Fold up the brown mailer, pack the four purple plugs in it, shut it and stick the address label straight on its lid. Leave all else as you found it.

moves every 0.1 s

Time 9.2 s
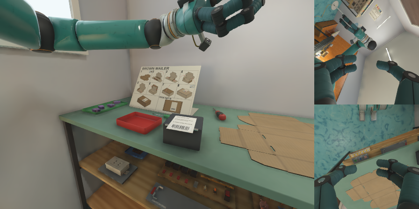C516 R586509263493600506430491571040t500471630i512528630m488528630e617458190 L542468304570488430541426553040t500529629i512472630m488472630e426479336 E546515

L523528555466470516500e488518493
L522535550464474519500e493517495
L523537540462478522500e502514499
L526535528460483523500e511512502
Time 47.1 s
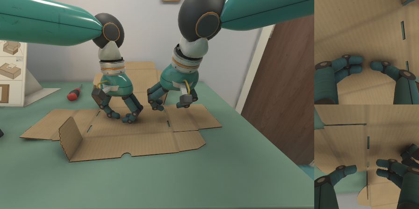C528 R511545330485592536402490484040t500471629i512527631m488528630e592474299 L476554328502600501404501528014t500516625i512484627m488484627e417486282 E493528

R509492485482500499500e506486499
R516496482483500500500
R521499479483500501500
R524504476484500502500
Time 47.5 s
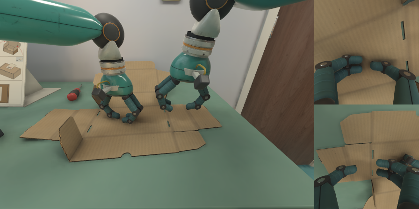C528 R518542321485598512402487487040t500471629i512527631m488528630e598470297 L476554328502600501404501528014t500516625i512484627m488484627e417486282 E493528

R523510475487500502500
R520515474491499501500
R513519479495499501500
R506521486
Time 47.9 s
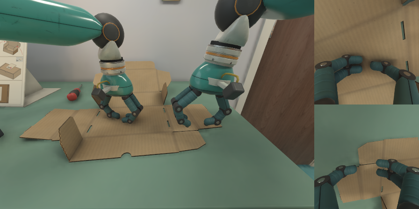C528 R526548310483598498402483488040t500471629i512527631m488528630e606472292 L476554328502600501404501528014t500516625i512484627m488484627e417486282 E493528

R501520493
R498517498
R498510501
R499504502
